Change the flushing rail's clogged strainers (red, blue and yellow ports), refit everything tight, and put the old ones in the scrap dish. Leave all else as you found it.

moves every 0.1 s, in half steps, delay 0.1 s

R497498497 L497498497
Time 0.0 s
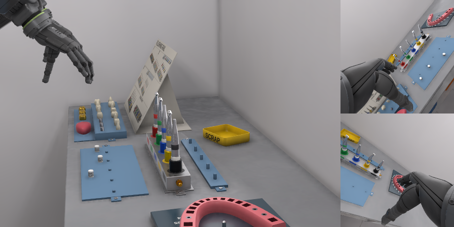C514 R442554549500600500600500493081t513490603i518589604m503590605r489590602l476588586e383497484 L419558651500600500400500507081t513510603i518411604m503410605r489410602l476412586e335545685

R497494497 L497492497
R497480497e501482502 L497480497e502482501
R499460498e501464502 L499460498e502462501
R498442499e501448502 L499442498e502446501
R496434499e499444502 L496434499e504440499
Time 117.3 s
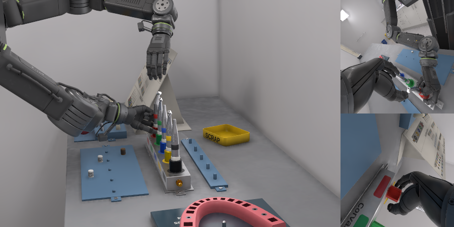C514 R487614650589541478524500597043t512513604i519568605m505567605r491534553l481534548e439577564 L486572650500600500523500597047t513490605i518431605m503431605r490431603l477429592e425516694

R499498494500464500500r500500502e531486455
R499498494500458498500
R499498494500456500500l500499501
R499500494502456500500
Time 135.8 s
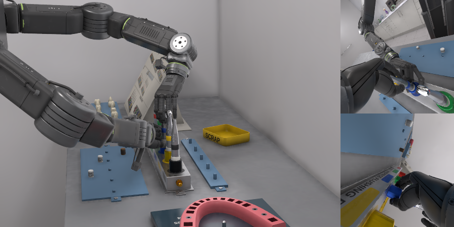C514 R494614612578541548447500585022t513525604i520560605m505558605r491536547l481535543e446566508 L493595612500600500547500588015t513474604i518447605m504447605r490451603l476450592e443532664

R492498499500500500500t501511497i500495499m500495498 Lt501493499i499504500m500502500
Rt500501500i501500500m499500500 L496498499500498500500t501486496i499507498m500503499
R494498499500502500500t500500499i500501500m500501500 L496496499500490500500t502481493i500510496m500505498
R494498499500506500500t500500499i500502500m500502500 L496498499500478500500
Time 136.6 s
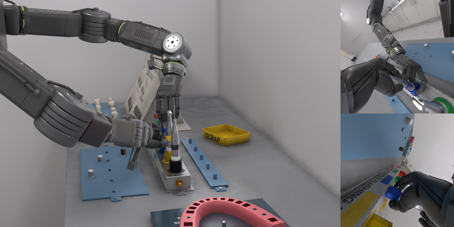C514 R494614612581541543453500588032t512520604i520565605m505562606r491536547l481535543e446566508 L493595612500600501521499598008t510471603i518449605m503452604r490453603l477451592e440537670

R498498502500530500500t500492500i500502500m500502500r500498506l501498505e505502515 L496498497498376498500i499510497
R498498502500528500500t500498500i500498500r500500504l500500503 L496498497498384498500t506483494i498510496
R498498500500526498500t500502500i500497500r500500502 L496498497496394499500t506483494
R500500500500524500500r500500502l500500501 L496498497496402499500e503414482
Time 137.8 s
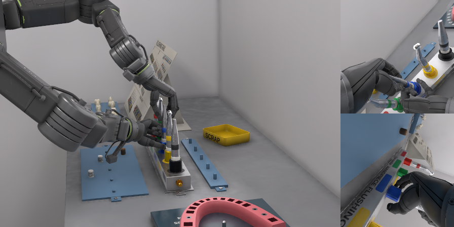C514 R493614612591541502498500600041t513513604i520566605m505566606r492534555l482533550e446571516 L493595612499600500401499487008t511471603i518448605m503451604r490453603l477452592e439521674

R500498502500536498500 L500500498502356498500e533444343
R500500502500534500500t500501500i500498500m500498499 L500498500502358498500e521450343
R500500502500532500500t500505500i500495500m500494500 L500498500502366498500e510464345
R499500504500528500500 L500498500502378500500e500478358
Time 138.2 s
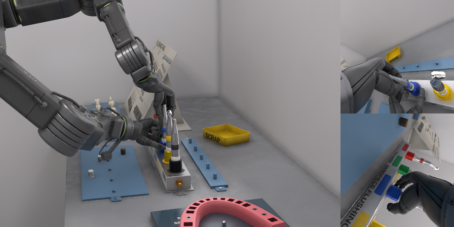C514 R493614611590541484518500598039t513513604i520565605m505565605r492533555l482532550e445575522 L493595612500600499439499421008t511471604i518449605m503451604r490453603l477452592e444514652

R499500504500524500500i500498500m500495500 L500498500502402500500e495492381
R500500502498518500500t500504500i500501500m500500499 L500498500500428500500t507485495i499509497e492498411
R500500502498508500500 L498498500500466500500t503494498i500504499m500501500
R500500500498500500500t499504500m500501500 L498498500500500500500t501500500i500499500m500499500e498496491
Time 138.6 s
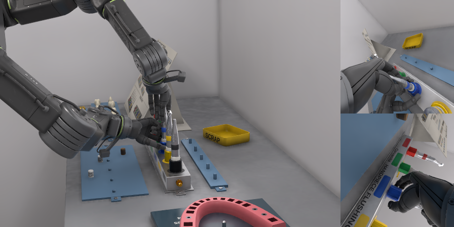C514 R493614611587541473530500595032t513519604i520564605m505562605r492533555l482532550e443578528 L493595612500600500487500401008t510471604i518449605m503451604r490453603l477452592e443510632

R500498500500490500500t499503500 L498498500500540502500t501501500i500498500r500499500l500499500e504496535
R500498500500482500500t500503500 L496500499500572502500t501501500i500497500m500498500r500497500l500497500e507500572
R498498498500474500500t500503500 L496500499500602502500t501501500i500497500m500497500r500496500l500496500e505504607
R498498498500470500500t500503500 L496498499500620500500t501504500i500495500m500495500r500494500l500494500
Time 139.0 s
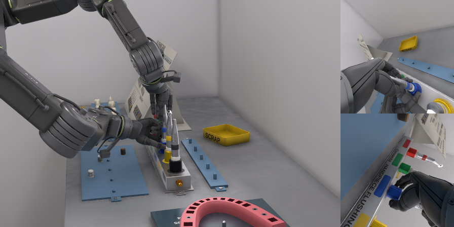C514 R493614611589540477525500597029t513522604i520565605m505562605r492533555l482532550e444577527 L493595612500600501465500406013t510474604i518447605m503450604r490452603l477450592e443509635

R498498498500468502500t500502500i499498500m500498500 L498498500498632500500t502508500i500493500m500492500r500488500l499489500e491502624
R498498498502466502500t501509497i499494499m500494498r500500498l500501499 L496498497498638500500t502508500i500495500m500493501r500491500l500491500e485526640
R498500498502466500500t502517494i499491498m500491497l501500498 L494498497500640502500t502504500m500495501r500493500l500493500e477544646
R498500498500464500500t502519493i499490498m500490496r500500497 L496498499500640500500
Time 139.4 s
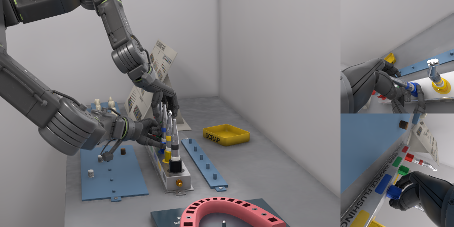C514 R494614611591541493508500600026t513524604i520563605m505561605r492534554l482533549e445574521 L493595611499600500412499453028t512482604i518441605m503442605r490441603l477440592e443509654

R496500497500464500500l501500498 L497496504498640498500e464512605
R496498497500464500500r500500498l501500498 L495498503498640500500m500499500e467506581
R496498497502470500500m499492498r500500498 L495498503498626500500
R496498499500474500500t502518494r500500498l500500498 L498498502498606500500
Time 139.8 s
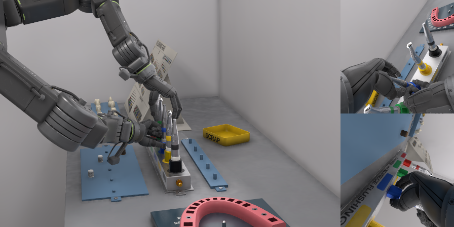C514 R494614611591540511488500599024t513525604i519562605m506559605r492534552l483533547e446570515 L493595611499600501404498530029t513482604i518440605m503440605r490439603l477438592e438512673

R494498499500478500500 L500496502498588498500e495492507
R496498499500480500500r500500498l500500498 L504494501498580498500e493536525
R496498499500478500500 L502496498498584498500e489602547
R496498499500478500500 L500498500498592500500
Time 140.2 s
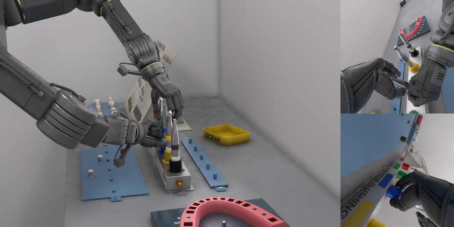C514 R494614611589541522475500597024t512525604i519562605m505559605r492533550l482533545e446568512 L493595611499600502431498573029t513482604i518440605m503440605r490439603l477438592e436512677

R494498499500474500500r500501498l500501499 L497498504498604500500t500496500i500504500m500505500r500506500l500505500
R494498499500472500500 L495498505496620499500
R496498497500470500500 L494498501496626499500m500505500r500506499l500505500
R496498497500470500500 L494498499496624499500t500497500i500504500m500505500r500506499l500505500
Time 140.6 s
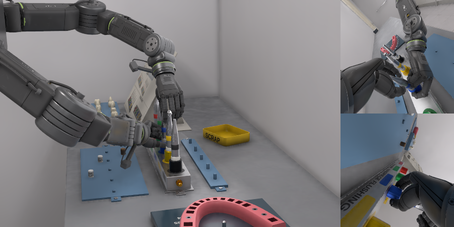C514 R494614612584541535462500592024t512524604i519561605m505559605r492534548l482534544e446566509 L493595612500600502483498599022t513478604i518444605m503444605r490444603l477442592e436531681

R496498499500474500500 L494498497496606499500t500497500m500505500r500506500l500505500e539526408
R494498499500480500500 L494498497498582500500i500504500m500505500l500505500
Rt501510497i500495499m500495498 L496496497500550500500t500497500i500504500m500505500r500505500l500505500e521492441
R494496501500496500500t500501500i500499500m500499500 L496496499502512500500t500497500i500504500m500505500r500506500l500505500
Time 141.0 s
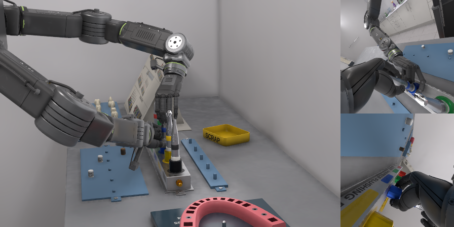C514 R494614612579541546449500586024t512524604i519561605m505559605r492534548l482534544e446565508 L493595612500600499539501592015t513476604i518448605m503450605r490450602l477448592e440538669

R494496501500506500500t500499500i500501500m500501500 L496496501502474498500t500496500i500504500m500505500l500505500
R494496501500514500500t500499500i500502500m500502500 L495498503502438498500t500501500i500499500m500505500r500505500l500506500
R496498501500522500500t500499500i500503500m500502500 L497498504500410498500t500499500i499501500m500501500e470476576
R495498503500528500500t500499500i500503500m500503500 L498498502500386500500t501491498i499505499m500501499r500501500
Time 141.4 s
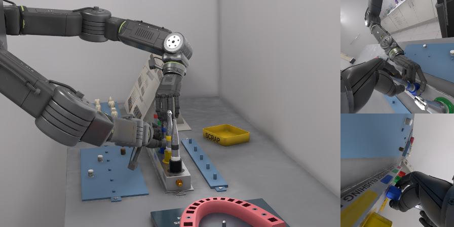C514 R494614612580541544452500588029t512521604i519563605m505561606r492534548l482534544e446565508 L493595611500600501525499597011t512476605i518449605m503454606r490456602l476454592e440536670

R495498503500532500500t501492500i500505500m500505500r500500502l500500501e500504510 L496498501500376500500t502483495i499509497m501503497e470432564
R497498504500530498500t501491500i500503500m500504500r500501504l500499503 L496498499498380500500t502479492i499512495m501506496
R498498502500528500500i501500500m501502500r500499505e505504517 L496498499496392497500t504481493e494386497
R498500500500524500500t500497500r500500503l501498503 L496498499496404497500t504481493i499513496m500508497r500502500l500501500e505378464
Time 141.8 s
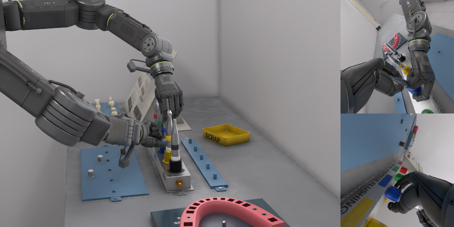C514 R493614612586541530467500594040t512514604i519567605m505566606r492535550l482533546e446566510 L493595612500600502461498592008t511472604i517450605m503453605r490457602l477456592e436527680

R498498500500522500500i500498500l500500503 L494498499498414500500t505481493e506396454
R498500500500520500500r500500502 L494498499498422500500e505454474
R498500502500518500500l500501502 L494498497498424500500i500513495
R497500504500520500500 L496498499498410500500
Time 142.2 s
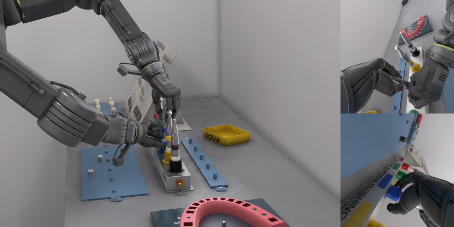C514 R494614611589541519479500598041t512513604i520566605m506566606r492534553l482533549e447567512 L493595612499600501423499563007t511472604i517450606m502454605r490459602l476457592e436510676

R495498503498526498500r500500502 L496498499498390498500
R495496503500530498500 L498498498498372498500e526534458
R496498501500534500500 L499498496500362498500
R498498502500534500500 L499498496500358498500e540516404
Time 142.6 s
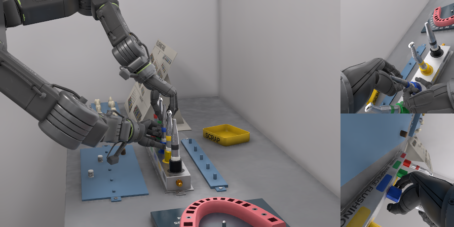C514 R494614612591541506493500600041t512513604i520565605m506566606r492534556l482533550e446569515 L493595612499600500400499508006t510471604i519450606m503456605r490459602l476457592e438515675

R498500502500534500500 L499498496502358500500t507481493i498513495m501504498e537502387
R500500502498534500500 L498498498502358500500e531478365
R500498500500534500500t500501500i500499500m500498500 L498498498502358500500e521470353
R500498500500532500500t500505500i500495500m500494500 L498498498502366498500t508481493e511472354
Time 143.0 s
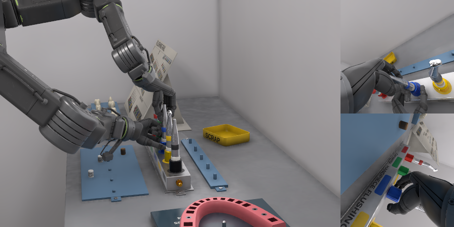C514 R493614612591541489512500599041t512513604i520565605m506566606r492534556l482533550e445573521 L493595612499600500424499435006t510472604i519450606m503456605r490459602l476457592e443515659

R500500502500530500500 L498498498502378498500e502480358
R500500502500524500500t500505500i500496500m500494500 L498498498500400500500e493486381
R500500502498518500500t500504500i500501500m500499499 L500498498500424500500t509481493i498513495e489492404
Rt500504500 L500498498500452500500
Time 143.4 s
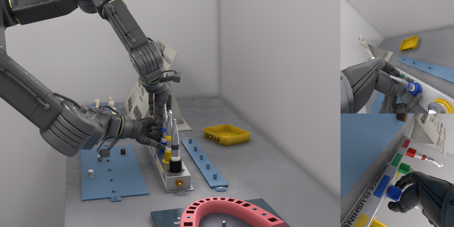C514 R493614611588541475528500596032t512517604i520563605m506561606r492534556l482533550e444577527 L493595612500600500479500402006t510472604i519450606m503455605r490459602l476457592e444510636

R500498500498506500500t500504500
Rt500504500 L500498498
Rt500504500m499500500 Lt510481492i498514494
Rt500504500
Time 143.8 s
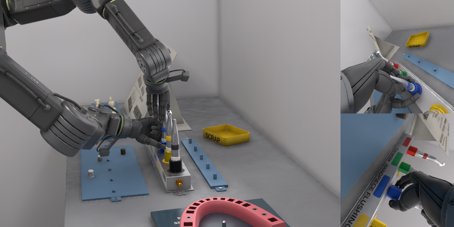C514 R493614611587541471531500595029t513522604i520564605m506562605r492534556l482533550e444577529 L493595612500600501494501400006t510472604i519450606m503455605r490459602l476457592e443510629

Rt500504500
Rt500504499i500498500m500497500
Rt501511496i500494499m500494498r500500498l500500499
R501502504t502518493i499490498m500490497l500500498
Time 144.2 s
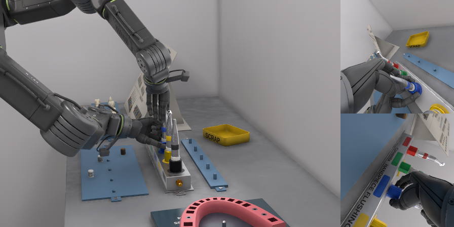C514 R493614611587541471531500595026t512524605i520564605m505562605r492534555l482533550e444577529 L493595612500600501494501400006t511471604i518449606m503455605r490459602l476457592e443510629

Rt502519493i499490498r500500497l501500498
Rl501500498
Rt503520493r500500498l501500498
Rr500500498
Rr500500498l500500498
Rr500500498l500500498
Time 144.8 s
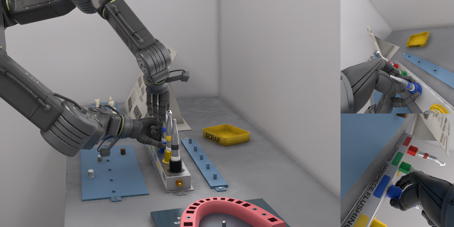C514 R494614611587541471531500595023t512525604i520561605m505559604r492534551l483533546e444577529 L493595612500600501494501400006t512471604i518449606m503455605r490459602l476457592e443510629

L500498500498502500500t507488496i499510496m501503499
R497500504500496500500r500500498l500501498 L500498500498514502500t502497499i500502499m500501499
R498500502500492500500 L500498500498534502500t500501500i500499500m500499500r500499500l500499500e503492529
R498500502500484500500 L500498500498560502500t500501500i500499500m500498500r500498500l500498500e505494560
R498500502500478500500r499501499l500501499 L500498502498586502500t500502500i500499500m500497500r500497500l500497500e507500593
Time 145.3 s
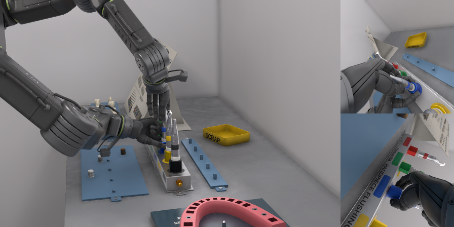C514 R494614611587541473530500595023t512525604i520561605m505559604r492534549l482534544e444577528 L493595612500600501487501401008t511472604i518448606m502455605r490459602l476457592e443509630

R498500502500472500500 L500498500498610502500t500502500i500498500m500496500r500497500l500497500e503504614
R498500502500470500500 L500498500498628502500t500507500i500494499m500489500r500492500l500492500
R496500501502468500500 L496500499498636500500t501511500i500492499m500486499r500483500l500485500e488510630
R496498499502466500500r500501499 L494498499498640500500t501508501i500495500m501486500r500485500e479530647
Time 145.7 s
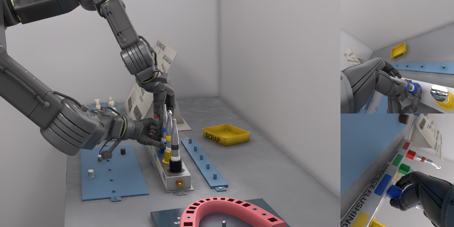C514 R494614611590541485517500599023t512525604i520561605m505559604r491535548l482535543e445575523 L493595612499600501437500422016t511476604i518445606m502450605r490454602l476452592e444509646

R496498499500466500500 L494498501498640500500t501503500m501494500r500491500l500491500
R496498499500464500500 L497496504498640500500t500499500r500497500l501496500
R496498499500466500500e509470471 L497496504498640498500r500499500e464512597
R496500499500466500500 L496498501498634500500t500499500e468506575
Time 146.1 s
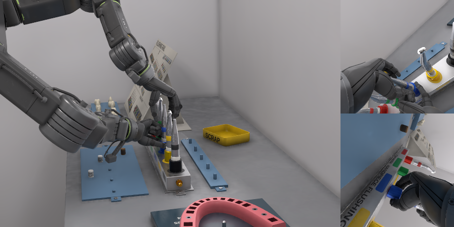C514 R494614611591541502498500600023t512525604i520561605m505559605r491536547l482535543e446571517 L493595611499600501401499489031t512483604i518440606m503439605r489440602l477439592e440512667

R496500501500472500500 L495498503498618500500
R496500501500476500500 L497498504498598500500
R496500501500478500500 L502496502496584497500e494504513
R496498501500478500500 L502496500496582497500e494564533
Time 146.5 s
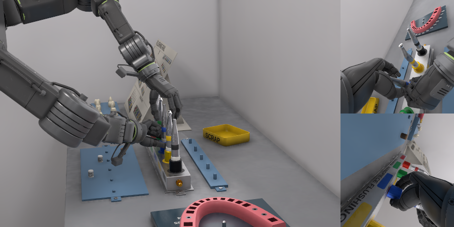C514 R494614611590541517482500598023t512525604i520561605m505559605r491536547l482535543e447567513 L492595611499600502417498555030t512482604i518440606m503439605r489440602l477438592e436511676

R496498501500478500500 L502498500498588498500e489620549
R496498501500476500500 L497498504498596500500t500499500i500503499r500502500l500501500
R496500501500474500500 L495498505498610500500t500496500i500506499m500504500r500506500l500504500
R496498499500470500500 L495498503496624499500i500506500
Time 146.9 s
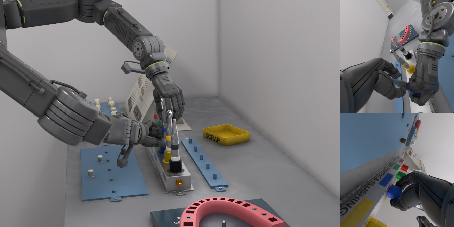C514 R494614612587540528470500595023t512525604i520561605m505559605r491536547l482535543e447566511 L493595611500600502451498587029t512482604i518440606m503439605r489440602l477438592e435524681

R496498499500470500500 L494498499496626499500t500496500r500506500l500504500
R496498499500470500500 L494498499496620499500t500496500i500504500m500504500r500506500l500505500
R494500501500476500500 L494498499498596500500i500505500m500504500r500506500l500505500e537518409
R494498501500482500500t504517494i500494499m500495498 L494496499498572500500t500497500i500505500r500506500l500505500e531496422
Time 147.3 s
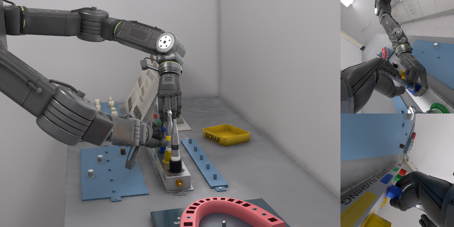C514 R494614612582541541455500589023t512525604i520561605m505559605r491536547l482535543e447565509 L493595612500600500516500599019t512477604i518447605m503443605r489447603l477443592e438537674

R494498501500492500500t502507498i500497499m500498499 L496496499500534500500t500496500i500505500m500504500r500506500l500506500
R493498503500500500500t500499500i500501500m500501500 L496496501502498498500t500501500i500500499m500504500r500506500l500506500
R493498503500510500500t500499500 L495498503502458498500i500499499m500504500r500505499l500506500
R493498503500518500500t500499500i500502500m500502500 L497498504502426498500m500504501l500506500e476482565
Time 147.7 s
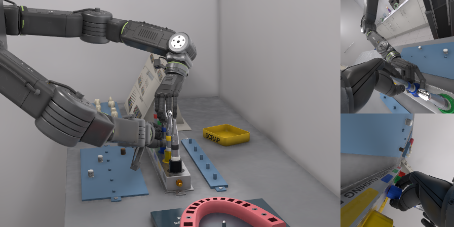C514 R494614612578541547449500586025t512523604i520562605m505559605r491536547l482535543e446565509 L493595611500600499543501590014t513476605i518450606m503448605r489455603l477450592e442537666

R495498503500526500500t500499500i500503500m500502500 L497498504500398500500m500504500
R495498503500530500500t501497500i500505500m500504500 L498498502500380500500i500499500m500505500e466442575
R495498503500530500500t501492499m500504500r500499504l500498502 L496498501498378500500
R496500501500528500500t501491500r500499503l500498505 L496498499498386498500t501492498i500503499m500502499r500498500l500498500
